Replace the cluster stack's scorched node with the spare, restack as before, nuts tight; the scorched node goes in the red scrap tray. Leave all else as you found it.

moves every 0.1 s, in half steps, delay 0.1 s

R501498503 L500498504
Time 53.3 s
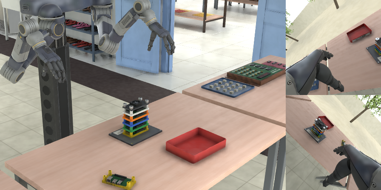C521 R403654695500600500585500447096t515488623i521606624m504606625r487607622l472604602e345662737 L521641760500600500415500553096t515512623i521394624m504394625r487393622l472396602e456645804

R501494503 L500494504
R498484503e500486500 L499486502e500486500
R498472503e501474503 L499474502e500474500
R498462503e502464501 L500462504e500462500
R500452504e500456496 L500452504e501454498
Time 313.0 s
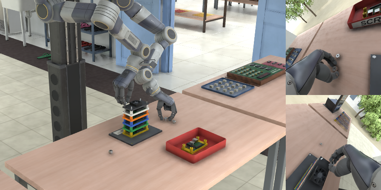C521 R481678684500600500434500425009t515534624i523558625m506558625r490543556l478542551e463579661 L530716726500600500400500501024t515472625i524434625m507434625r490460566l479461560e530632791

R500500503
R497500503
hold
hold
hold
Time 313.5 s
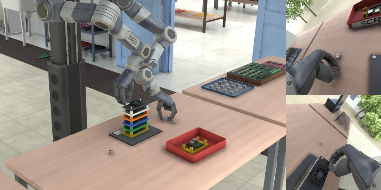C521 R482678684500600499434500425009t515534624i523558625m506558625r490543556l478542551e463579661 L530716726500600500400500501024t515472625i524434625m507434625r490460566l479461560e530632791

hold
R497504500500502500500 Lt500494500i500505500m500505500
R497506500500506500500 L499498501497498500500
R497506500500512500500 Lt500494500i500505500m500505500
R497504500500524500500 L497500500500500500500t500494500i500505500m500505500
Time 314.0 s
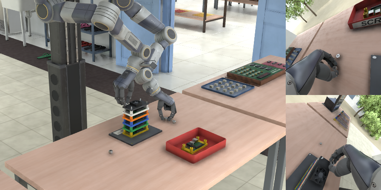C521 R481679684500600500432499426009t515534624i523558625m506558625r490543556l478542551e463580661 L530716726500600499400500501016t515468625i524438625m507437625r490460566l479461560e530632792

R497502500501558499500t501510497m500494497 L497500500t500499500i500505500m500501500
R497502500501594499500 Lt500497499i500501500m500501500
R499502501500610500500 Lt500492497i499502499m499503498r500500499l500500499
R499500501500612500500 Lt501487496i499504498m499506498r500500497l500500497
R499500501500610497500 Lt501487496i499505498m500506497
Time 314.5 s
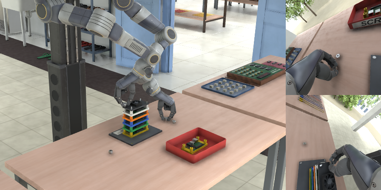C521 R481680684500600499400500493009t515534624i523558625m506558625r490543556l478542551e459585656 L530716726500600499400500501011t515466625i524441626m506439625r490460565l479461559e530632792

R499500501500610497500 Lr500500497l501500497
R499500501500612500500 Lm500506497r500500497
R499500501500612500500 Lr500500497l501499498
R499500501501612499500 Lt501487496i499505498r500500497l500500498
R499500501501612499500 L499496501r500500497l500500498
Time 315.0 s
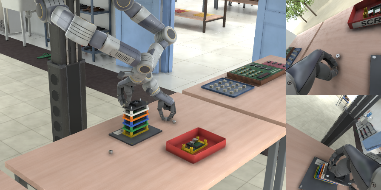C521 R481680684500600499445500584009t515534624i523558625m506557624r490543556l478542551e442590642 L529716726500600500400500501010t515465624i524441625m506439625r490460560l479460555e530632792

R499500501499610499500 L499480501m499507498r500499497l500500498e510490499
R499500501499610499500 L501462501l500499498e516482502
R500500503501610499500e433462479 L513446505m500507497
R501500501501604499500 L522440506r499499499l500499499
R501498501499574499500 L522456509
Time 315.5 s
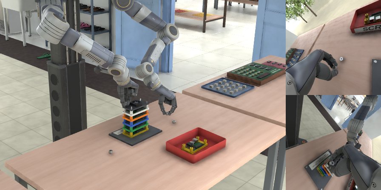C521 R481680684499600500545500589009t515534624i523558625m506557624r490543556l478542551e418585632 L531707726500600499400500500009t515465624i524441625m506440625r490459557l479460552e532628793

R501498501499540499500 L517476506
R501500501501524499500 L513488505r500498499l500499499
R500500500501520499500t501511497m500496498 L511490503
R500500500499520499500 L511488503
R501500501499520499500 L511488503
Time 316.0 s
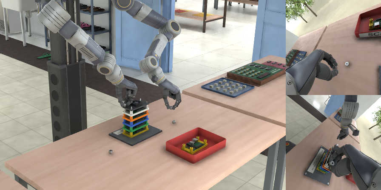C521 R481680684500600500573500568009t515534624i523558625m506557624r490543556l478542551e419575632 L536701727500600500400500500009t515465624i524441625m507440625r490457556l478458551e535624797

R501500501500520500500 L511488503
R500498503500520500500 L511488503
R500500503499520499500 L513488505
R501498501499520499500 L513488505
R501498501500522500500e510496504 L513488505
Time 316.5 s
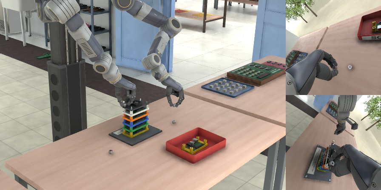C521 R481680684500600500585500553009t515533624i523557625m506557624r490543556l478542551e428567636 L539698728500600500400500500009t515465624i524441625m507440625r490457556l478458551e536622798

R503498503501542499500e500512497 L520482506e511478506
R501498501501564499500e507520499 L528474506
R501500501499576499500e502546493 L531472506
R501500501499592501500e503570492 L528476506
R500500500500606500500 L521482508
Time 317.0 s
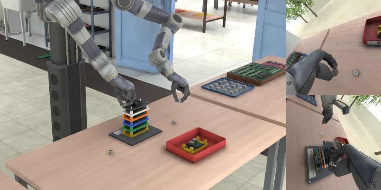C521 R481680685501600500599499510009t515532624i523557625m506557624r490543556l478542551e429571636 L545693729500600500400500501009t515465624i524441625m507440625r490457556l478458551e538616801

R500500500500612500500t502513496m500497499e538600516 L513490505
R500500500500612500500e550600532
R501500501500612500500e547602541
R499500501500612500500e543590545 L497498500
R499500501500610500500e543572550
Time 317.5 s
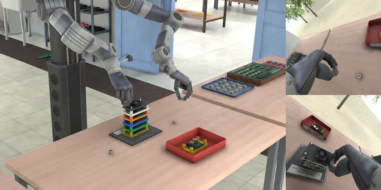C521 R481680684500600500551500414009t514533624i523557625m506557624r490543556l478542551e438596641 L549691730500600500400500500009t515465624i524441625m507440625r490457556l478458551e539614803

R499500501499600501500
R499496501499560501500
R499494501500520500500
R499494501
R499492501
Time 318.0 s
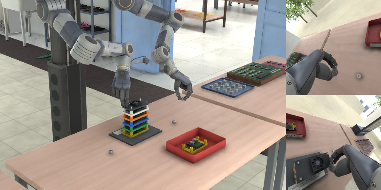C521 R481680684499600500496500400009t514534624i523558625m506558625r490543556l478542551e444610649 L549691730500600499400500501009t515465624i524441625m507440625r490457556l478458551e539614803

hold
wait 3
L497500503
Rt503511497m500494497
hold
hold
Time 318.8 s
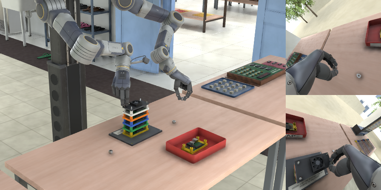C521 R481679685500600500496500400009t515534624i523558625m506558625r490543556l478542551e444610649 L549691730500600500400500501009t515465624i524441625m507440625r490457556l478458551e539614803

R497498500t501505499i499497499m500497499
R497500500499496499500t499500500i500499500m499500500
R497500500500490500500t500499500i500502500m500502500
R497500500500480500500t500498500i500503500m500503500
R497500500500444500500t500497500i500504500m500504500e492456474
R499500499500406500500t500497500i500504500m500504500
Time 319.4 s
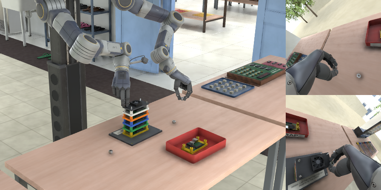C521 R481680684500600500505500400013t514532624i523560625m506560625r490543556l478542551e443608648 L549691730500600499400500500009t515465624i524441625m507440625r490457556l478458551e539614803

R497498500500390500500i500503500m500504500r500499501l500500501e471410456
R496498501500388500500r500498502l500498502
R494500500501388501500m500501500e430426456
R494500500501388501500r500499502l501499502e399448453
R496498501501390499500i500501500m501500500r500498503l501500504
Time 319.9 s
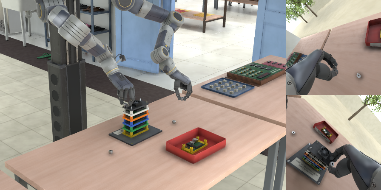C521 R482680684499600499586500448021t514529624i523564625m506566625r490541557l478540553e433587637 L549691730500600499400500501009t515465624i524441625m507440625r490457556l478458551e539614803

R497498500501392499500r500499506l501499503
R500498500500392500500l501498503
R501498501500390500500l501499503
R501498501503388500500r500500502l500500503
R500498500503388500500t501499500r500500502l500500501e538484516
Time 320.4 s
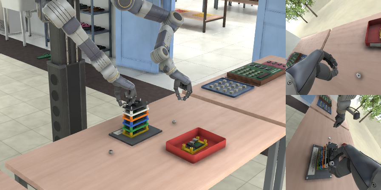C521 R481680685500600499588501548021t514529624i523565625m506565625r490540564l479538558e425569635 L548691730500600500400500500009t515465624i524441625m507440625r490457556l478458551e539614803

R500498503501388499500l500501501e534520509
R498500504501388501500e527554502
R496500501500388503500e527576502 L499498501
R496500498499390501500
R499500501499390501500e574542537
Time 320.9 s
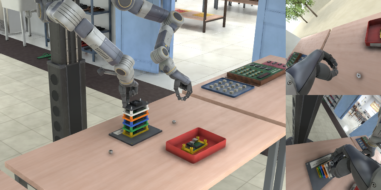C521 R481680685501600500511500599022t515528624i523565625m506565625r490540566l479539559e433576637 L548691730500600500400500501009t515465624i524441625m507440625r490457556l478458551e539614803

R500500506500388503500e577538546 Le501502499
R498498504500388503500
R498498504500388500500
R498498504500388500500
R496500504499388501500e550508549 Lt502487496m499508497e500500497
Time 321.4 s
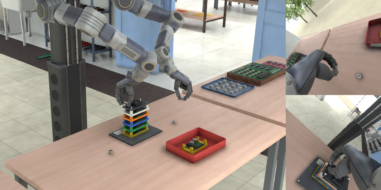C521 R481680684500600500413500549022t515528624i523565625m507565625r490540566l479539560e452583649 L549691730500600499400500500009t515465624i524441625m507440625r490457556l478458551e539614803

R497500503499388501500
R497500503500390500500
R496498501500390500500e521492524
R497498500500398500500
R497500500500434500500
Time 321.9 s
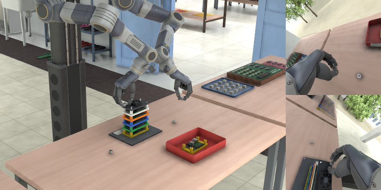C521 R481679684500600500415500447022t515528624i523565625m507565625r490540566l479539560e462581660 L549691730500600499400500501009t516465625i524441625m506440625r490457556l478458551e539614803

R497500500
hold
hold
Rt500505500i500496500m500495500
R497500500500502500500
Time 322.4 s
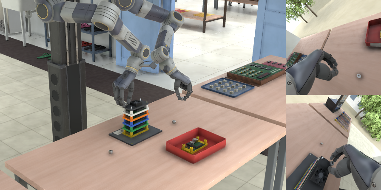C521 R481680684500600500434500425022t515528624i523565625m507565625r490540566l479539560e463580662 L549691730500600499400500501009t516465625i524441625m506440625r490457556l478458551e539614803

R497500500500504500500t500505500i500495500m500495500
Rt500505500i500495500
R497498500500504500500t500505500i500495500m500500499
R497498500500506500500t500501500i500499500m500498500
R497500500500510500500t500506498i499498499m500496499
